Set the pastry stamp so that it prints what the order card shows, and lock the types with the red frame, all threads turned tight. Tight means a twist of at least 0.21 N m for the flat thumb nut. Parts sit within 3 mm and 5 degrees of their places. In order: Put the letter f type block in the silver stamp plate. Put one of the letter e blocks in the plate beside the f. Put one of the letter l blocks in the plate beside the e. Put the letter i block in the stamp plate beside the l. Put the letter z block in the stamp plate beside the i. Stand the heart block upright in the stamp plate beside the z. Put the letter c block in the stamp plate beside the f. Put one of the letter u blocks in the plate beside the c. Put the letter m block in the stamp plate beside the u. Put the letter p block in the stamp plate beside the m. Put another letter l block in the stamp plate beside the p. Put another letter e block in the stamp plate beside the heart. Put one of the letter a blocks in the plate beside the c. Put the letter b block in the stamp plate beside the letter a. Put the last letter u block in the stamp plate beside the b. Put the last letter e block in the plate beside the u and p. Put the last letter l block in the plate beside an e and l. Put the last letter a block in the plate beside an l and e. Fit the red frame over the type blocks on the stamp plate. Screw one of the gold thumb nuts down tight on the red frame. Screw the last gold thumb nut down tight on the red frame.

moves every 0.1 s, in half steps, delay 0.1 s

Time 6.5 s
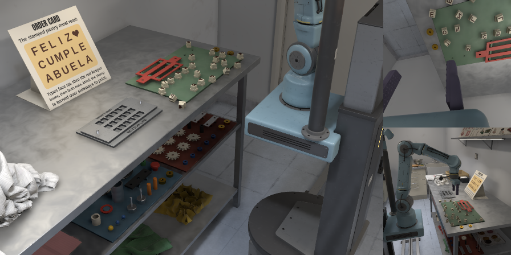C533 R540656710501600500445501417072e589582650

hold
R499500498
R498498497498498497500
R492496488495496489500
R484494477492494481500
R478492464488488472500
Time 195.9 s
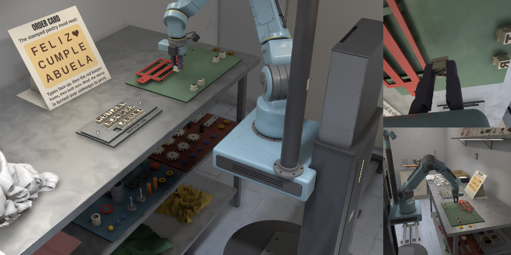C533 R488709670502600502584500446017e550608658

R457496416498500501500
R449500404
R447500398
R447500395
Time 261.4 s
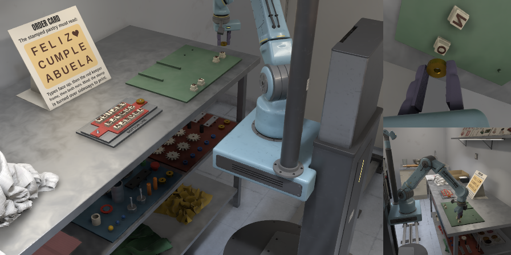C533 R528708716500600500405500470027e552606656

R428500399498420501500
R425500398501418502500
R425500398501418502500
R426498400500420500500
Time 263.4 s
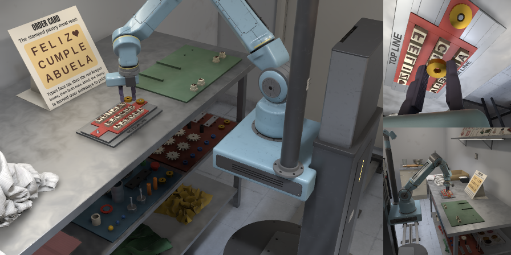C533 R444708603501600500593499537027e506614631

R431500407501422502500
R434500412501426502500
R448504429498442501500e450544466
R466510451498460501500e464536479
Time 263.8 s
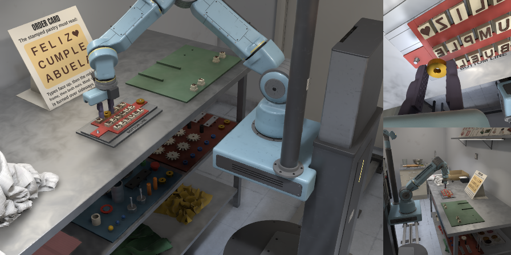C533 R431708586501600501564499577027e492624622

R480516475500478500500
R492520488500490500500
R499520498
R500516500
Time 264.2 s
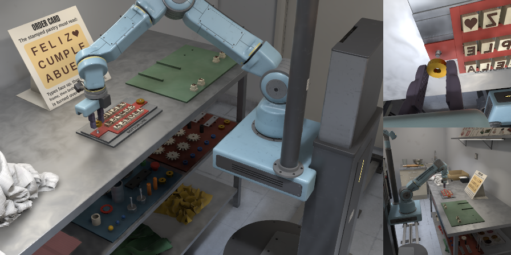C533 R427713581501600500552499586027e489628620

R500508500
hold
hold
R498502501
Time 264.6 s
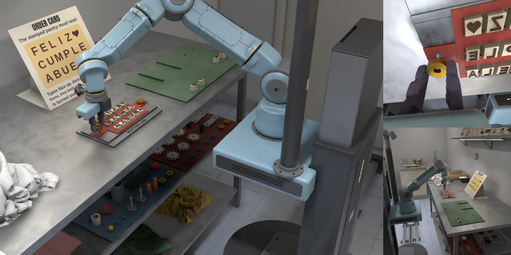C533 R427714581501600500552500586027e488629620

R496506501
R496508501503500501500
R498508501
R498508501500500500500
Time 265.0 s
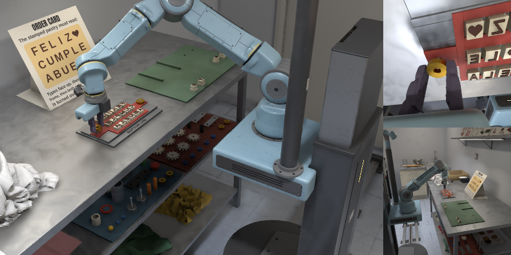C533 R426715581501600501552499586027e488630620

R499510503
R500510500
R500508500
R500506500
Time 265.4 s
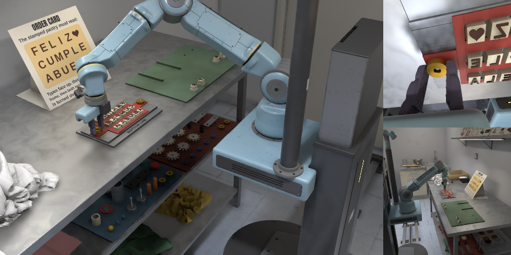C533 R426717581500600501552499585027e487631620

hold
hold
hold
R500506500499500498500
hold
R500504500
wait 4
R505502497502542499500e505476465
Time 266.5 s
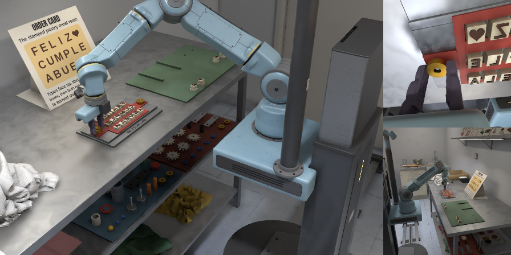C533 R426717581501600500552499586027e487631620

R507500493502586499500e510462447
R506500491502602499500e508470458
R505500489500602500500
R502500489502602499500
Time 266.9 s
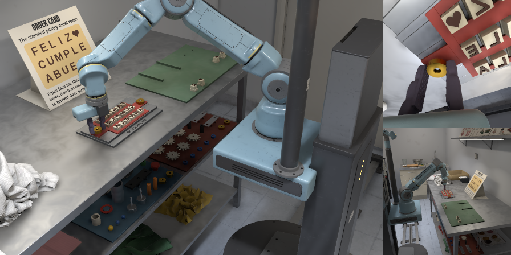C533 R428717580501600499591499541027e489624612

R499500488502604499500
R498500489500606500500
R495500489500606500500
R493500490502606499500
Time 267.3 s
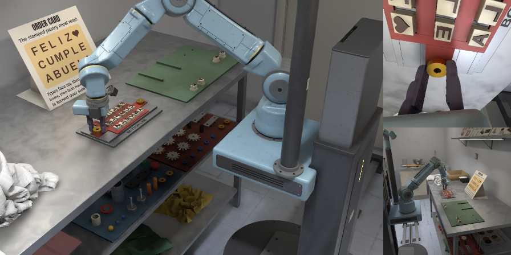C533 R428717577500600498593499464027e490621604

R492500491501610497500
R491500494499612498500
R488500496500610500500
R487500499500610500500
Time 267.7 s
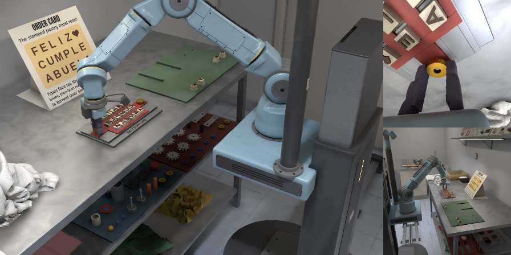C533 R426717575499600499536499407027e490620595

R488500501500612500500
R488500504501612497500
R489500505499612498500
R491500508500612500500
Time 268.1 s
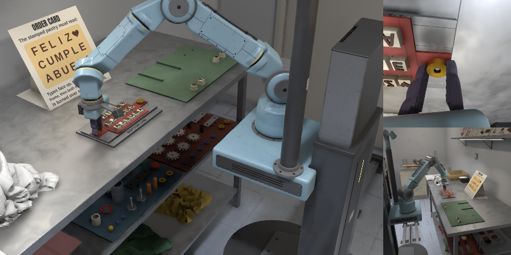C533 R423717575499600499445499417027e490620587

R492500510502610499500
R495500511502612499500e500506471
R496500512500610500500e501504473
R499500513500610500500
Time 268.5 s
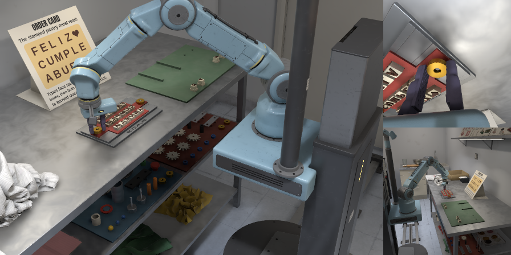C533 R421717578498600501401499486027e490621580

R501500512500610500500
R505500511499612498500
R507500510499612498500
R507500507500610500500
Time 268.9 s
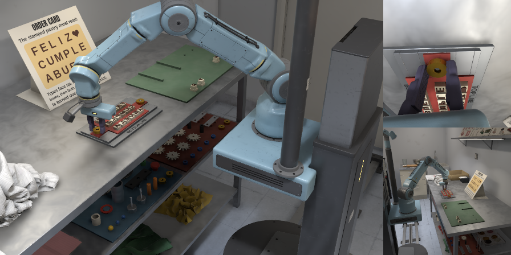C533 R422717580500600501424499565027e491622572

R509500506500612500500
R507500503500590500500
R503500501500544500500
R499500498500512500500
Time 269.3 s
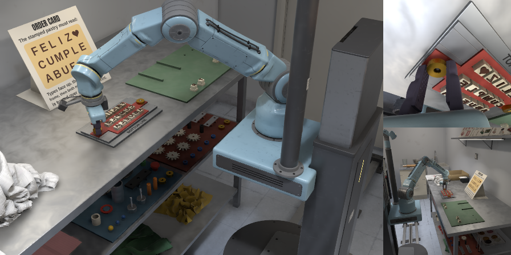C533 R424717582501600501476499597027e491623565

hold
hold
R500500500500500500500
hold
hold
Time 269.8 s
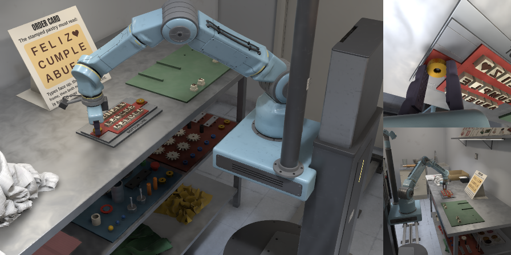C533 R424717582501600502477499597027e492623565

hold
R500500500500498500510
R500500500500498500509
R500500500500500500500
hold
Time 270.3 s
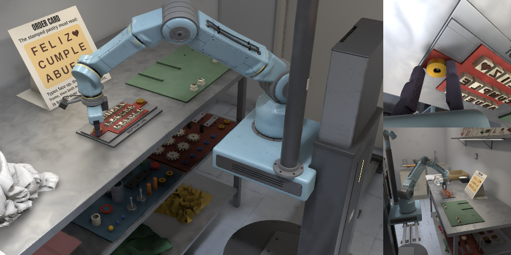C533 R424717582501600502477499597036e492623565

R497500499500486500500
R492500498500442500500
R486500497500406500500
R487500495500392500500
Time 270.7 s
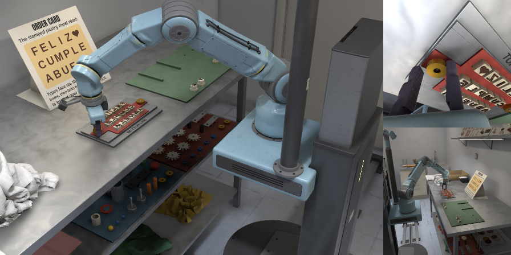C533 R422717581500600502442499581036e491623569

R490500490500388500500
R493500486500386500500
R497500485500390500500
R500500486500388500500
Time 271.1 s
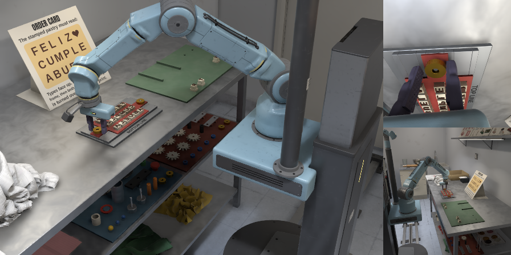C533 R421717578499600501400499509036e490622577

R504500485500388500500
R507500485500388500500
R510500486500390500500
R512500489500388500500
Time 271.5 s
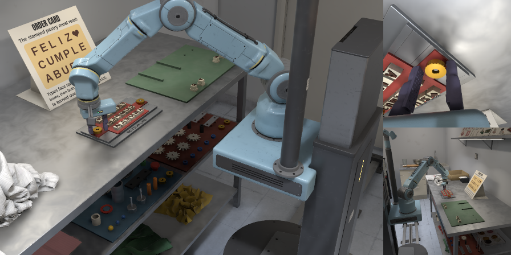C533 R422717575498600500428499431036e490621584

R514500493500388500500
R517500496500388500500
R516500499500388500500
R516500501500390500500
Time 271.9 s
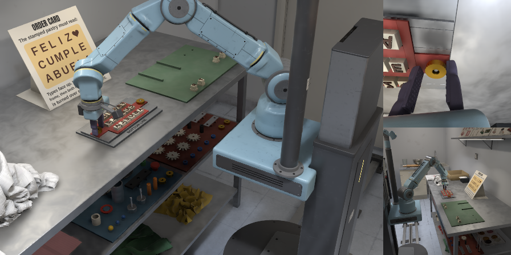C533 R425717574499600499505499400036e490620592

R515500504500390500500
R513500508498388501500
R512502511498388501500
R509500513500392500500
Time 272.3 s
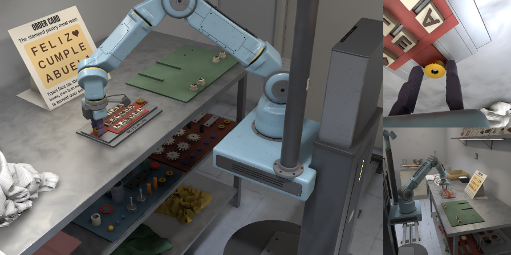C533 R428717576500600498571499430036e490620601

R506500513500396500500
R503500515500398500500
R501500516500398500500
R497500514498398501500
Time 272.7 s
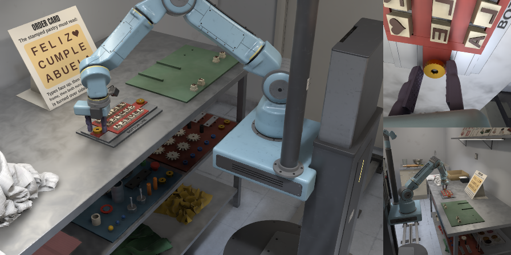C533 R429717579501600500600499502036e490622609

R495500513498400501500
R493502507500430500500
R492500498500470500484
hold
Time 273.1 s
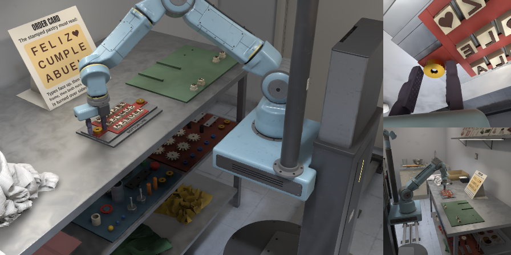C533 R428717581501600500581499559036e489625613

hold
R500502500
hold
R502502499501532497500e499500498
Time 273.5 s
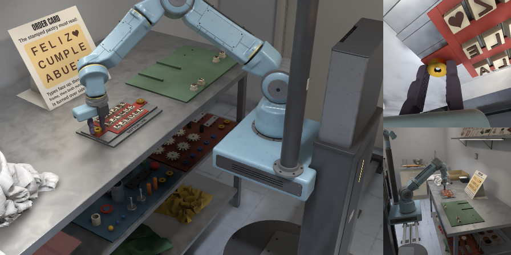C533 R427717580501600500580500559025e489625613

R504502495501574497493
R504502492500598500504
R503502491502604499500
R500502490502606499500
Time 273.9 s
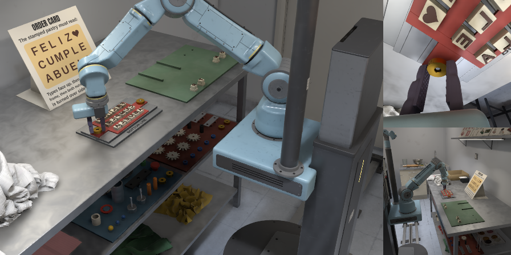C533 R428717578501600499600499508025e489623608

R499502491502606499500
R497502492501608497500
R494502492501612497500
R493502493501612497500
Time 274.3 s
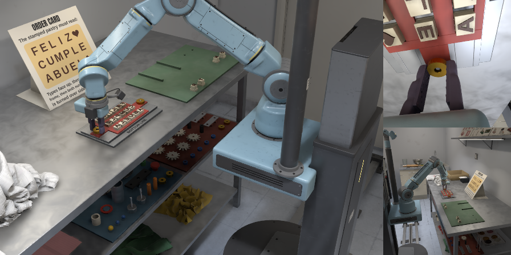C533 R427717576499600498574499433025e490620600

R492502496501612497500
R492502498501614497500e499500467
R490502500501614497500
R489502502501612497500
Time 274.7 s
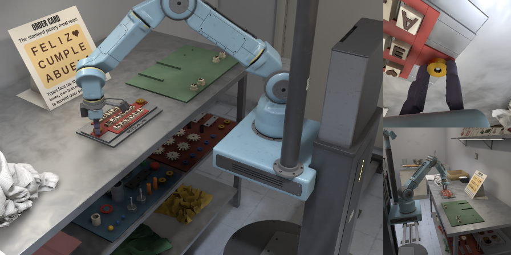C533 R425717575498600499499499400025e490620592

R491502504501614497500
R493502507499614498500
R494502509500614500500
R495502511500612500500
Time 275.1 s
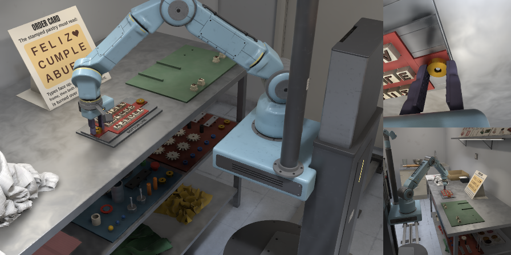C533 R422717576498600500424499435025e490620584

R498502511499612498500
R499502513499610498500
R501502512500612500500
R504502512502612499500
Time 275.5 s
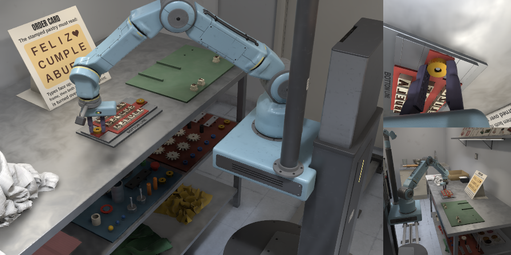C533 R422717579499600501403499525025e490621576

R507502510499610498500
R508500509500610500500
R510500508500612500500
R508500504500594500500
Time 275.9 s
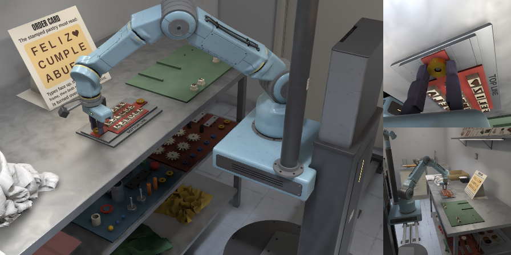C533 R423717581500600501446499584025e491623567

R504500502500552500500e501504487
hold
hold
R498500501500498500510
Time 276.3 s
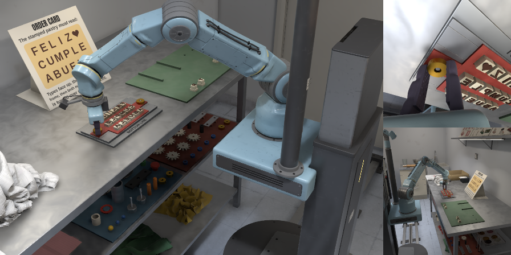C533 R424717581500600501477499597025e492623566

hold
hold
hold
R500500500500496500500
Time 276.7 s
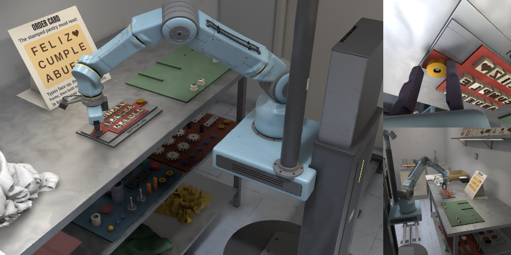C533 R424717582500600501476499597035e491623566

R494500499500462500500
R487500499500420500500
R486500497500396500500
R489500491500388500500
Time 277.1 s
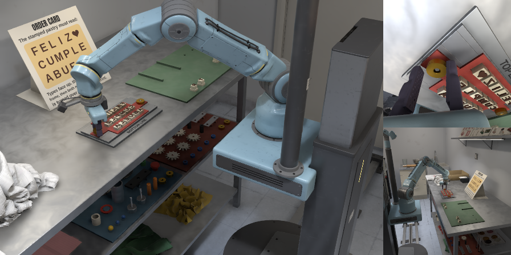C533 R422718581500600501440499580035e490623571

R493500486500388500500
R495500486500390500500
R500500486500390500500
R501500484500390500500
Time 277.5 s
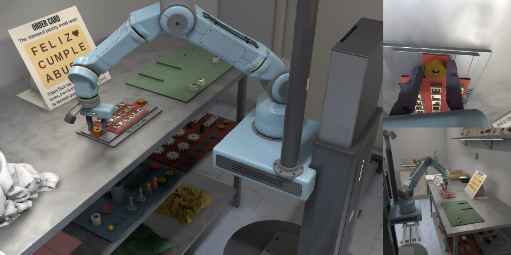C533 R421717578499600501400499497035e489622578

R506502484500390500500
R509500484500388500500
R511500488500390500500
R513500491498390501500
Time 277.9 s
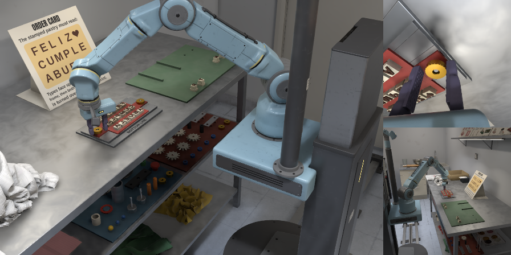C533 R422717575499600500429499430035e489621585

R514500495498390501500
R516500499500390500500
R516500501500390500500
R517500503500390500500
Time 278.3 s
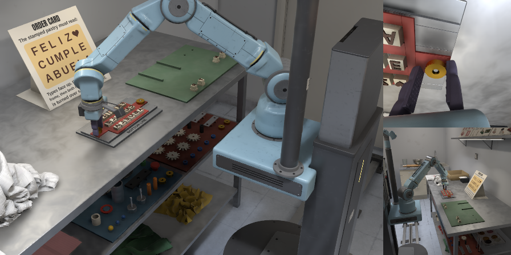C533 R425718574499600499505499400035e490620594

R515500507498390501500
R513500508498390501500
R509500513500392500500
R507500514500394500500
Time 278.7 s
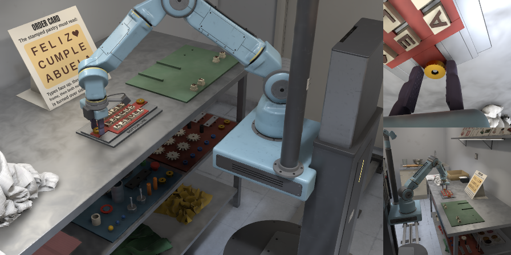C533 R428717576501600499584499445035e490620602

R505502514498394501500
R503502515498394501500
R499500516500396500500e496516539
R495500513500398500500e496518537
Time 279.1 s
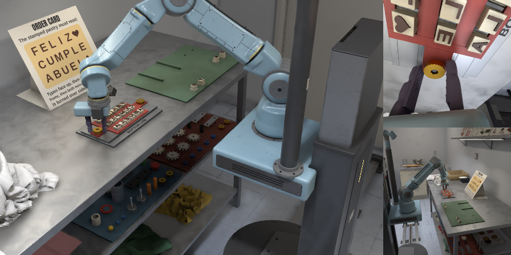C533 R429717579501600500597499523035e489623611

R494500512498400501500e494522538
R492500510498402501500e494524533
R490500510500412500500
R491500501500448500500
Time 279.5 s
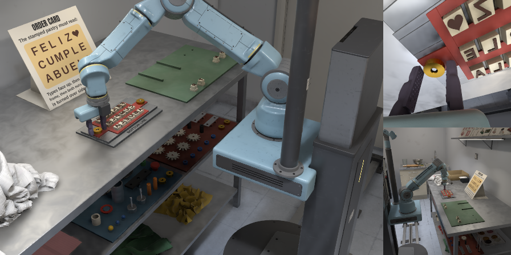C533 R428718582501600500564499577035e488628617

R494500495500484500485
hold
hold
hold
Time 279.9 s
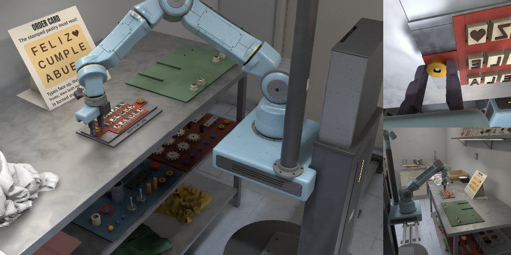C533 R426717581501600501551499586026e487629617

R502500499500510500500
R505500497500548500493e506480477
R508500494500584500504
R507500493500598500500
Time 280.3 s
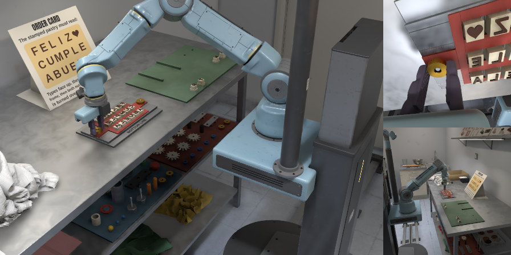C533 R427717580501600500577499564025e488626613

R506500491500602500500
R503500491502602499500
R503500491502604499500
R500500490502604499500
